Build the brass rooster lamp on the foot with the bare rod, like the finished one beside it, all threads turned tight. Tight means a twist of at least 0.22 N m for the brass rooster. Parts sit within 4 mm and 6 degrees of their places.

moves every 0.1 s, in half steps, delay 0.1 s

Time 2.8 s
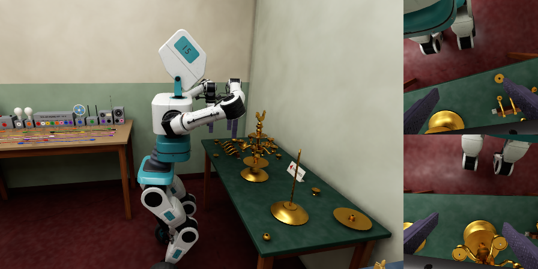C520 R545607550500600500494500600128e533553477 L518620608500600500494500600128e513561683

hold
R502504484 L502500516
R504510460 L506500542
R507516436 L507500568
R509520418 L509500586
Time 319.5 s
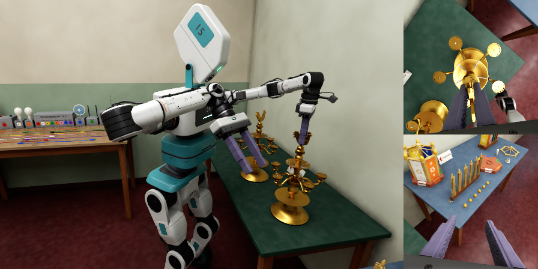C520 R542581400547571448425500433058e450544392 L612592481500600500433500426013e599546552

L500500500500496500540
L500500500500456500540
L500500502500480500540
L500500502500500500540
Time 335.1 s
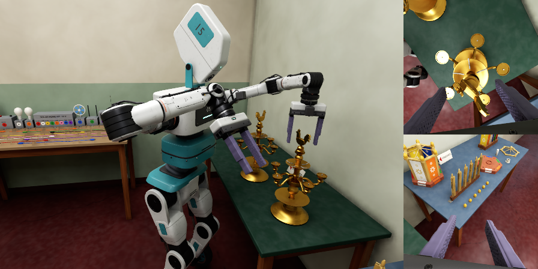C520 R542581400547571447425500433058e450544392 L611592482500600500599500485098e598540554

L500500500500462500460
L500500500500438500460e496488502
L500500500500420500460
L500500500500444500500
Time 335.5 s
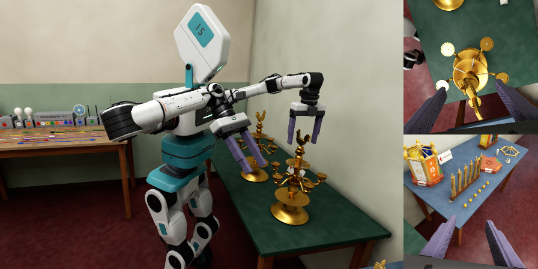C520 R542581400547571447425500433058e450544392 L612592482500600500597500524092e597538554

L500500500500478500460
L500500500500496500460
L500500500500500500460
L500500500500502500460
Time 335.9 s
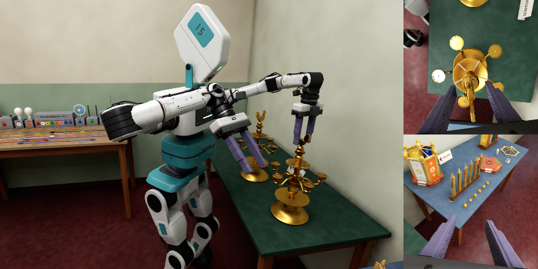C520 R542581400547571447425500433058e450544392 L611592482500600500591499541046e597538554

L500500500500502500465
hold
hold
L500500500500542500500
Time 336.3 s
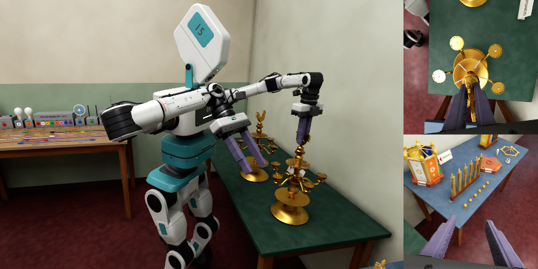C520 R542581400547571447425500433058e450544392 L611592481500600500591500540013e597538554

L500500500500586500500
L500500500500602500500e502506500
L500500500500604500500
L500500500500604500500
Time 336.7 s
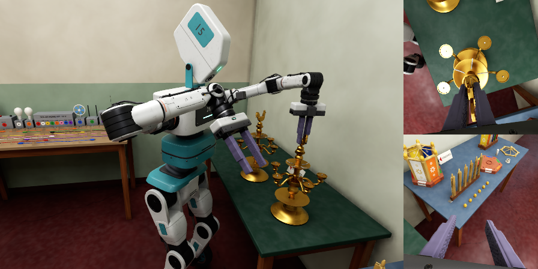C520 R542581400547571447425500433058e450544392 L611592481500600500598500482013e598540554

L500500500500604500500
L500500500500604500500e502506498
L500500500500604500500
L500500500500604500500
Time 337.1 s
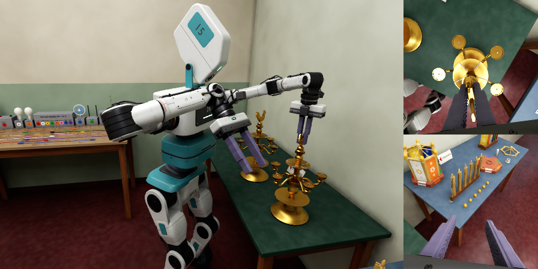C520 R542581400547571447425500433058e450544392 L611592481500600500557500418013e598542553

L500500500500604500500e502506498
L500500500500604500500
L500500500500604500500
L500500500500604500500e500504498
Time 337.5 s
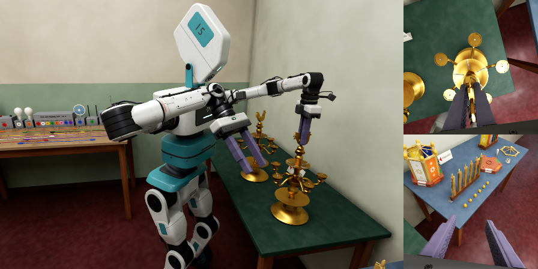C520 R542581400547571447425500433058e450544392 L612592481500600500482500402013e599544553

L500500502500604500500
L500500502500604500500
L500500502500596500540
L500500502500558500540
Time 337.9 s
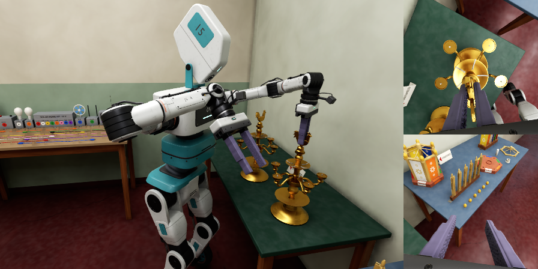C520 R542581400547571448425500433058e450544392 L611592481500600500419500442013e599546552

L500500502500518500540
L500500502500498500540
L500500500500488500540e498490504
L500500498500454500540
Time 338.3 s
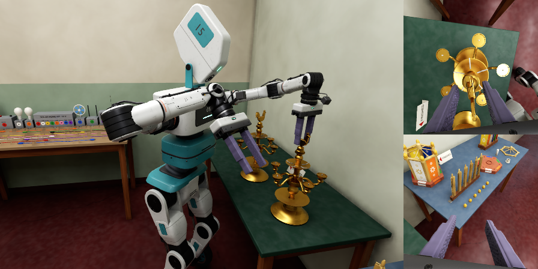C520 R542581400547571447425500433058e450544392 L611592482500600500411500454065e599545553

L500500500500416500523
L500500500500400500500
L500500500500398500500e498492502
L500500500500396500500
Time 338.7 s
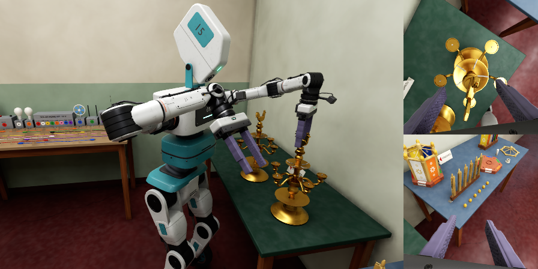C520 R542581400547571447425500433058e450544392 L612592482500600500453500412098e599544553

L500500500500396500500
L500500500500396500500e498490502
L500500500500398500500
L500500500500398500500
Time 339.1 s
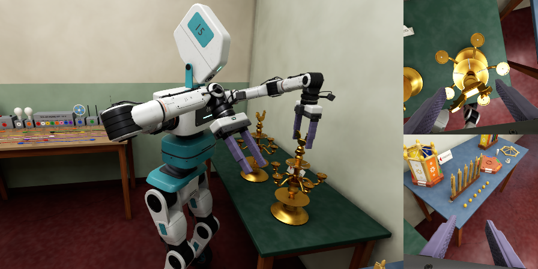C520 R542581400547571447425500433058e450544392 L612592481500600500529500404098e598542553

L500500500500396500500e498492500
L500500500500396500500
L500500500500398500500e496488500
L500500500500398500500
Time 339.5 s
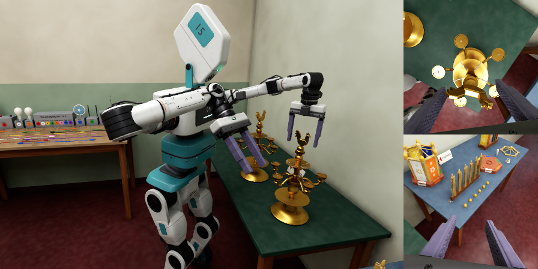C520 R542581400547571447425500433058e450544392 L611592481500600500588500452098e598541554

L500498500500396500460
L500500500500396500460e496488500
L500500500500404500460
L500500500500440500460
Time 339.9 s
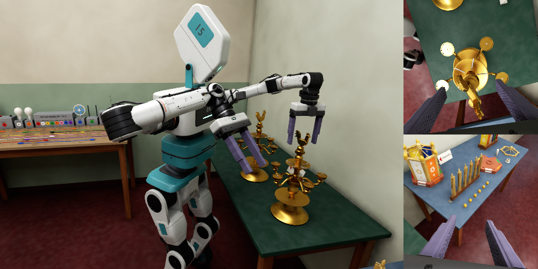C520 R542581400547571447425500433058e450544392 L612592481501600500596499526080e597538554

L500500500500478502460
L500500500500498502460
L500500500500502500460
L498500500500500500460
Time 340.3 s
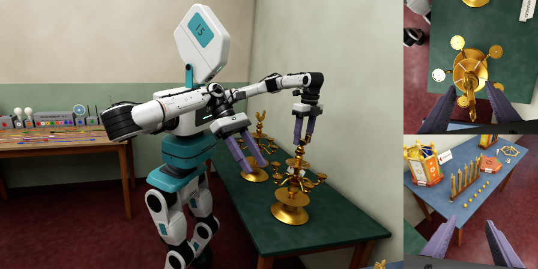C520 R542581400547571447425500433058e450544392 L612592481500600500590500543051e597538554

L500500500500500500460
L500500500
hold
hold
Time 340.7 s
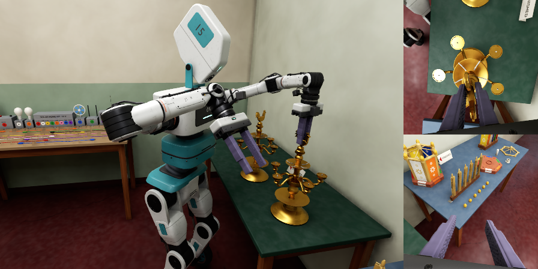C520 R542581400547571447425500433058e450544392 L611592481500600500590500543013e597538554

L502500500500544500500
L500500500500588500500e502504500
L500500500500602500500
L500500500500604500500
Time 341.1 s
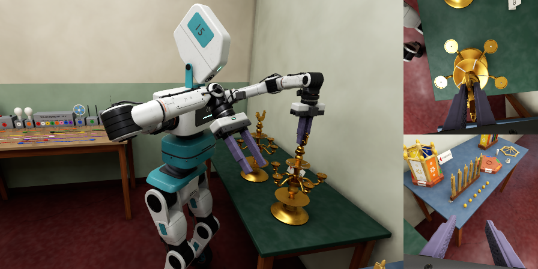C520 R542581400547571447425500433058e450544392 L611592481500600500600500503013e598540554

L500500500500604500500e502508498
L500500500500604500500
L500500500500606500500
L500500500500606500500e502506500
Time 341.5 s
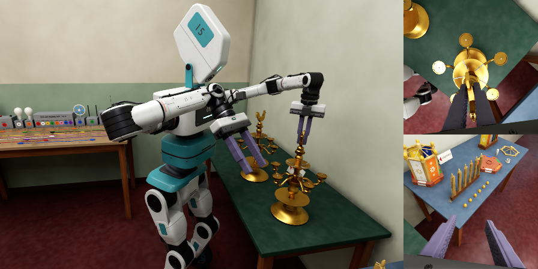C520 R542581400547571447425500433058e450544392 L611592481500600500573500432013e598542553

L500500500500604500500
L500500500500604500500
L500500500500604500500e502508500
L500500500500604500500
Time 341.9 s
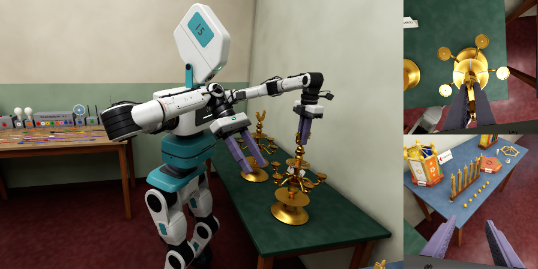C520 R542581400547571447425500433058e450544392 L611592481500600500503500400013e599543553

L500500500500606500500
L500500502500606500500e502506500
L500500502500604500500
L500500502500596500540
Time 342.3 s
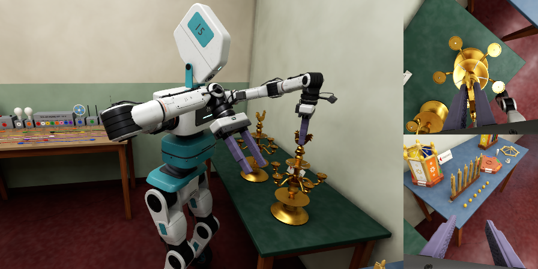C520 R542581400547571448425500433058e450544392 L611592481501600500431500427013e599545553

L500500502500560500540
L500500502500518500540
L500500500500498500540
L500500500500488500540
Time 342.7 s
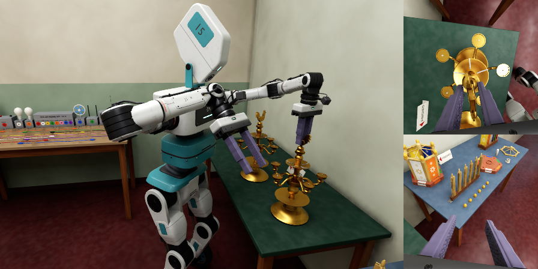C520 R542581400547571447425500433058e450544392 L611592482501600500410500456049e599546553

L500500500500454500540e498490502
L500500500500418500539
L500500500500400500500
L500500498500396500500e498494500
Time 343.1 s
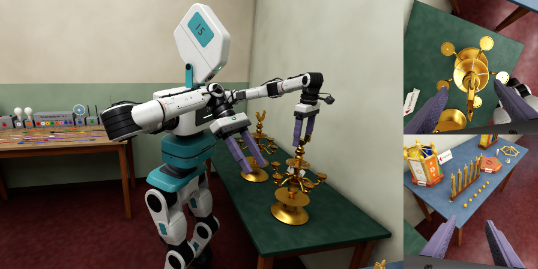C520 R542581400547571447425500433058e450544392 L611592482500600500437501423098e599545553

L500500498500396500500
L500500500500396500500e496486502
L500500500500396500500
L500500500500398500500
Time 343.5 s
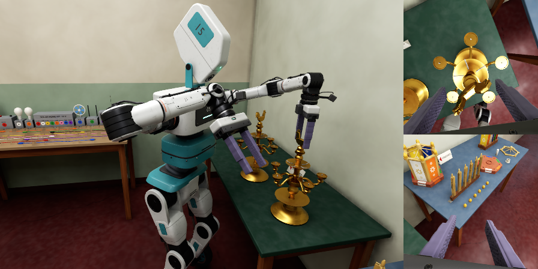C520 R542581400547571447425500433058e450544392 L611593481500600500510500400098e598543553

L500500500500398500500
L500500500500396500500e498490504
L500500500500396500500
L500500502500398500500
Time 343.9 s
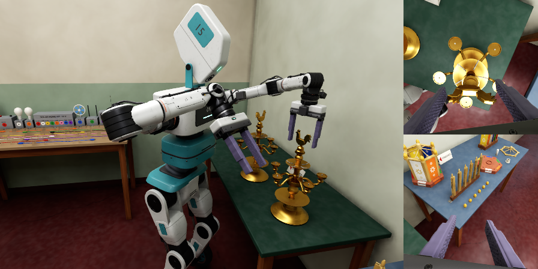C520 R542581400547571447425500433058e450544392 L612592481500600500577500436098e598541553

L500500500500398500500e496490502
L500500500500396500460
L500500500500396500460
L500500500500404500460e496488500
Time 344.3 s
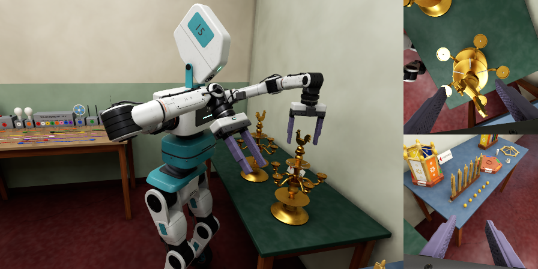C520 R542581400547571447425500433058e450544392 L611593481500600500600500508098e598540554

L500500500500440500500
L500498500500478500460
L500500500500498500460
L500500500500502500460
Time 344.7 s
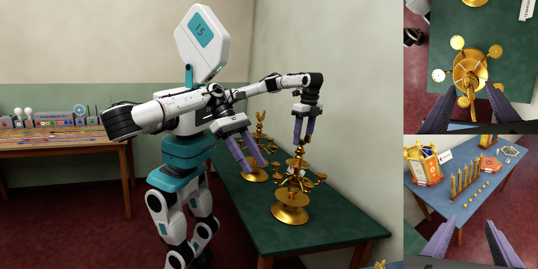C520 R542581400547571447425500433058e450544392 L611592481500600500590500544058e597538554

L498500500500502500460
L500500500500500500460
L500500500500500500476
hold
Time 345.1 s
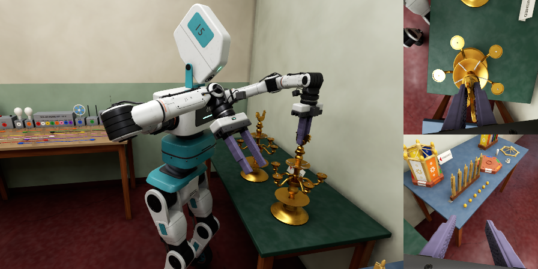C520 R542581400547571447425500433058e450544392 L611592481500600500590499543014e597538554

hold
L500500500500544500500
L500500500500588500500
L500500500500602500500e504508498
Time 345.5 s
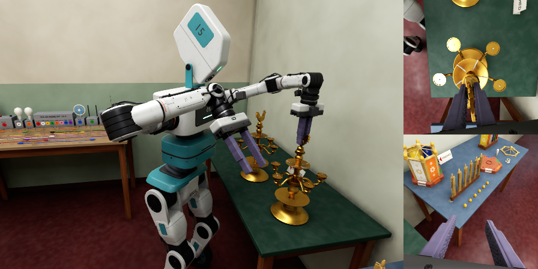C520 R542581400547571447425500433058e450544392 L611592481501600500599499512013e598540554

L500500500500598500500
L500500500500576500500
L500500500500550500500
L500500500500538500500
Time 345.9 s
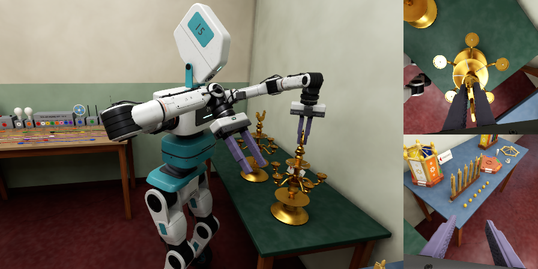C520 R542581400547571447425500433058e450544392 L611592481501600500590499457013e598541554

L500500500500534500500
L500500500500534500500e498494500
L500500500500540500500
L500500500500564500500
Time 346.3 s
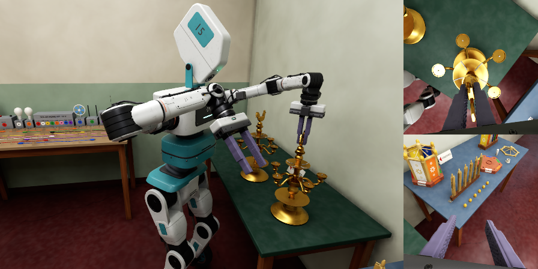C520 R542581400547571447425500433058e450544392 L611592481500600500575500433013e598541554

L500500500500588500500
L500500500500600500500
L500500500500604500500e502506498
L500500500500606500500
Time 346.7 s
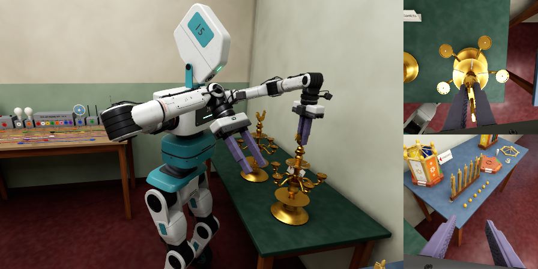C520 R542581400547571447425500433058e450544392 L611593481500600500513500401013e599543553

L500500500500606500500
L500500500500604500500e500502500
L500500502500600500500
L500500502500576500500
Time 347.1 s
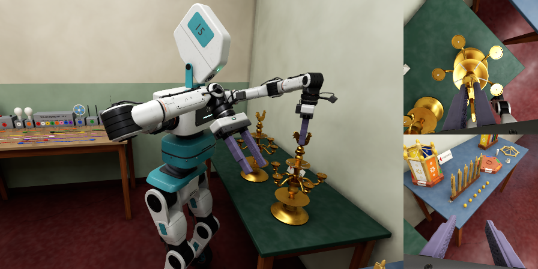C520 R542581400547571448425500433058e450544392 L611593481500600500440500420013e599544553

L500500502500550500500
L500500502500536500500
L500500502500534500500
L500500502500534500500
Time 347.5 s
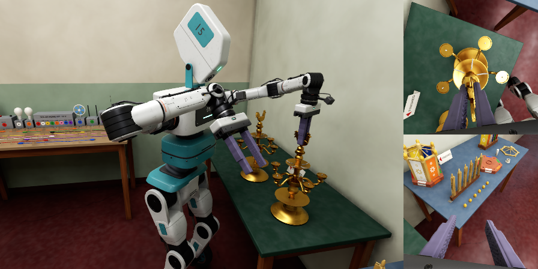C520 R542581400547571448425500433058e450544392 L611593481500600500417500444013e599546553

L500500502500532500540
L500500502500520500540
L500500502500506500540
L500500502500498500540
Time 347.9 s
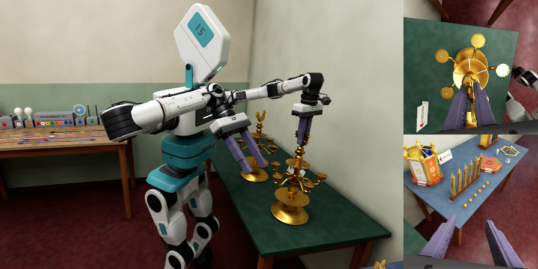C520 R542581400547571447425500433058e450544392 L611593481500600500410500457023e599546553

L500500500500496500540
L500500500500498500540
L500500500500498500540
L500500500500496500540
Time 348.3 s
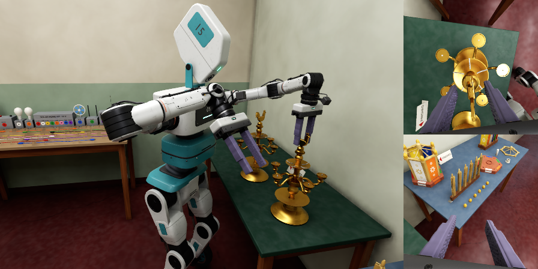C520 R542581400547571447425500433058e450544392 L611593482500600500410500456053e599546553

L500500500500488500540
L500500500500454500535e498490500
L500500500500418500500
L500500500500400500500
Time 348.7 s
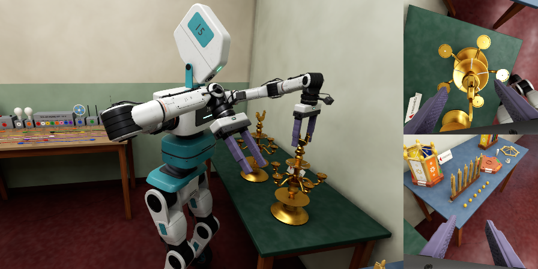C520 R542581400547571447425500433058e450544392 L611593482500600500430500429093e599545553

L500500500500398500500e498490502
L500500500500398500500
L500500500500396500500
L500500500500396500500
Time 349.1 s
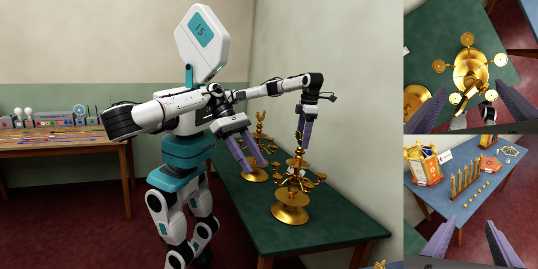C520 R542581400547571447425500433058e450544392 L611593481500600500500500400098e599544553

L500500500502396500500e496488500
L500500500502398500500
L500500498500398500500
L500500500500396500500e498492502
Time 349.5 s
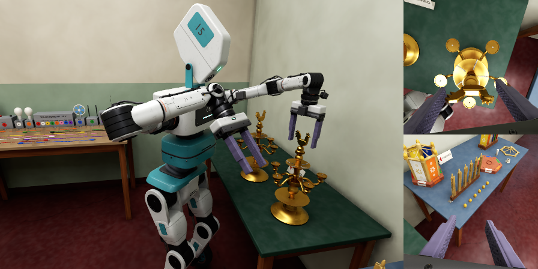C520 R542581400547571447425500433058e450544392 L611593481500600500570500428098e598542553

L500500502500396500500
L500500500500398500500
L500500500500402500460e496488502
L500500500500426500460
